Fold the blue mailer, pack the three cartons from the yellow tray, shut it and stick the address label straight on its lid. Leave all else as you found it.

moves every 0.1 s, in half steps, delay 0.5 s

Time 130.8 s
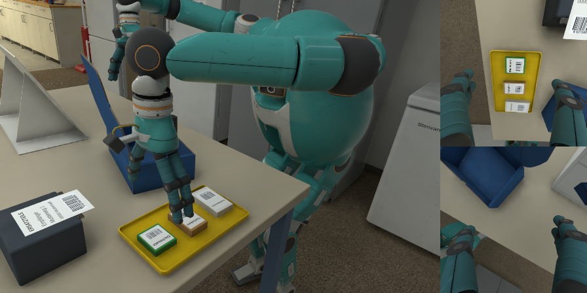C526 R442558491508596473404515522126t500424646i512574647m488574647e459513578 L482577366500600500428500570126t500572646i512429647m488429647e556520375

L500518500t500494500i500503500m500505500
L500518500t500493500i500504500
L499518503t500501500i500502500
L499516503t500489500i500513499m500513499
L499516503t500497500i500502500m500501500
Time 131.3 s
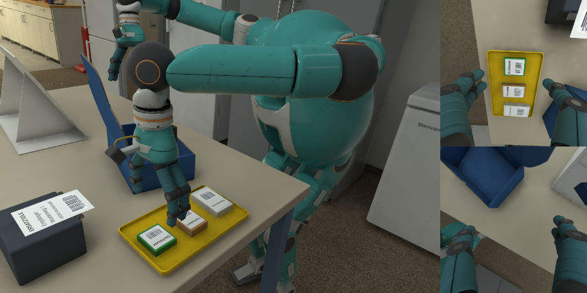C526 R442558491508596473404515522126t500424646i512574647m488574647e459513578 L482582366500600500428500569093t500557646i512447647m488449647e556522375

L499520503t500497499
L500524500i500496500
L500532500
L498540501
L500544500
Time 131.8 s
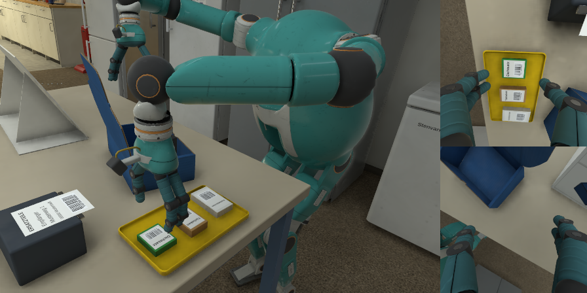C526 R442558491508596473404515522126t500424646i512574647m488574647e459513578 L482587367500600500428500569075t500549646i512456647m488457646e556524375

L502540499
L500532500
L500524500
L500512500
hold
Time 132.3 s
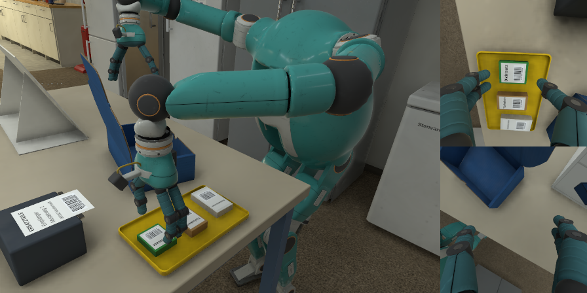C526 R442558491508596473404515522126t500424646i512574647m488574647e459513578 L482595367500600500428500569079t500549645i512453647m488453647e555529375

hold
L500504500t500495500i500504500m500504500
L500508500t500494500i500505500m500505500
Lm500505500
Lt500495500i500505500m500505500
